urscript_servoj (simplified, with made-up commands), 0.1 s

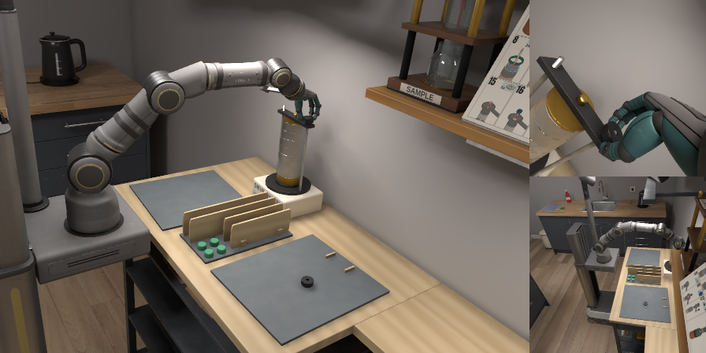R joints 16 37 11 53 8 40 -25, 694 -71 1169, 26 -4 -96, 96 15 25, 27, tips 12 16 104, 20 55 105, 5 57 106. Torso joints 579. Base. Camera -255 -1155 1663, 54 72 -44, 82 -56 8
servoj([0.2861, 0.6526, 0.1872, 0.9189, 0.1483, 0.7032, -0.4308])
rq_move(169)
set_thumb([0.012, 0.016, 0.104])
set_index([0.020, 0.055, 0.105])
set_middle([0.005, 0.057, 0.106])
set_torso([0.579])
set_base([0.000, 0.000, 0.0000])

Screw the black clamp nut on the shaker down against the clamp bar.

servoj([-0.0712, 0.6135, -0.2555, 0.9929, -0.1137, 0.6716, 0.4285])
rq_move(222)
set_thumb([0.014, 0.031, 0.101])
set_index([0.019, 0.049, 0.104])
set_middle([0.005, 0.050, 0.103])
set_base([0.000, 0.000, -0.0002])
